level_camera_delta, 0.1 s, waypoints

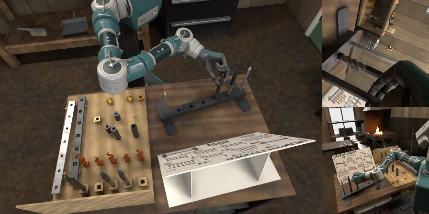R 210 675 536, 26 36 -90, 95 6 30, 7, tips 15 35 126, 21 57 126, 4 56 126, -10 40 66, -22 39 60. Base. Camera 823, -3 85 53, 100 4 0

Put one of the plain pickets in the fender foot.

R500493500500500500499t501499500r500500499l500500500 B499500499
